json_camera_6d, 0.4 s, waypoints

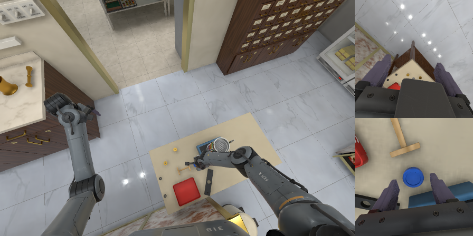R 152 356 1040, 0 36 93, -24 -91 35, 66. L -465 19 723, 0 36 93, 49 -81 32, 94. Base. Camera 1137, 0 -36 -93
{"right": {"position": [0.152, 0.356, 1.040], "rotation": [-0.971, 0.221, -0.088, -0.238, -0.905, 0.352], "gripper": 0.066}, "left": {"position": [-0.465, 0.019, 0.723], "rotation": [-0.871, -0.456, 0.181, 0.491, -0.812, 0.317], "gripper": 0.094}, "base": [0.000, 0.000, 0.000]}

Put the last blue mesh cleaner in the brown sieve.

{"right": {"position": [0.151, 0.364, 1.060], "rotation": [-0.971, 0.221, -0.087, -0.238, -0.905, 0.352], "gripper": 0.036}, "left": {"position": [-0.466, 0.019, 0.723], "rotation": [-0.871, -0.456, 0.181, 0.491, -0.812, 0.317], "gripper": 0.094}, "base": [0.000, 0.000, 0.000]}
